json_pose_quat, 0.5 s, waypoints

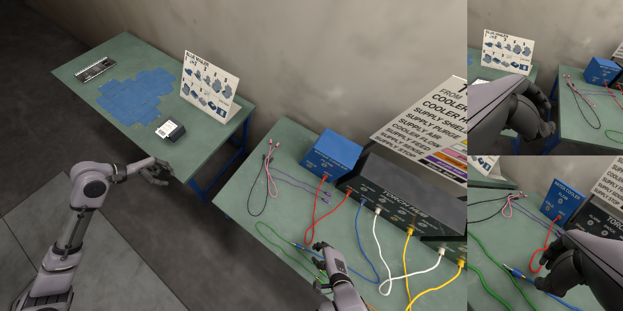R 168 -325 91, 8 12 -99, 93 -38 3, 23, tips 15 28 124, 22 66 125, 5 66 125, -11 40 66, -27 38 60. L 422 242 279, -28 -64 -72, -95 27 14, 23, tips 15 -28 124, 22 -66 125, 5 -66 125, -11 -40 66, -27 -38 60. Base. Head 0 64. Camera 222 1 874, 44 0 -90, 0 -100 0
{"right": {"position": [0.168, -0.325, 0.091], "rotation": [0.026, -0.826, -0.558, -0.067], "gripper": 0.023, "thumb": [0.015, 0.028, 0.124], "index": [0.022, 0.066, 0.125], "middle": [0.005, 0.066, 0.125], "ring": [-0.011, 0.040, 0.066], "little": [-0.027, 0.038, 0.060]}, "left": {"position": [0.422, 0.242, 0.279], "rotation": [0.334, 0.579, -0.723, 0.172], "gripper": 0.023, "thumb": [0.015, -0.028, 0.124], "index": [0.022, -0.066, 0.125], "middle": [0.005, -0.066, 0.125], "ring": [-0.011, -0.040, 0.066], "little": [-0.027, -0.038, 0.060]}, "base": [0.000, 0.000, 0.000], "head": [0.001, 1.116]}

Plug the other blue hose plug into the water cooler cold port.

{"right": {"position": [0.167, -0.327, 0.091], "index": [0.022, 0.065, 0.125], "little": [-0.027, 0.038, 0.059]}, "left": {"position": [0.421, 0.241, 0.278], "thumb": [0.015, -0.027, 0.124]}, "base": [0.013, 0.022, 0.003]}
